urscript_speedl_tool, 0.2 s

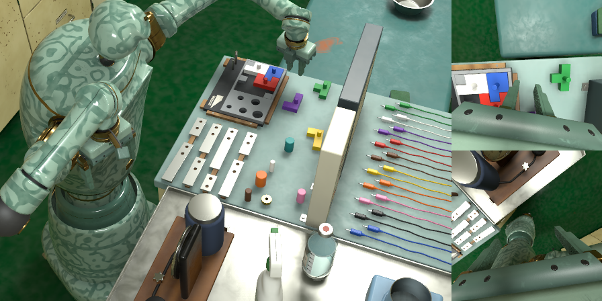R -233 1092 892, 0 100 0, -68 0 -74, 110. L 246 1293 1464, 10 99 14, 81 0 -58, 30. Base. Camera 1359, 2 75 66, 100 -2 0

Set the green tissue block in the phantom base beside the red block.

speedl(in_tool([0.000, 0.000, 0.000, 0.00, 0.00, 0.00]), a=5) # right
rq_move(0) # right
speedl(in_tool([0.058, 0.166, 0.014, -0.22, -0.01, 1.36]), a=5) # left
rq_move(186) # left
set_base([0.000, 0.000, 0.00])
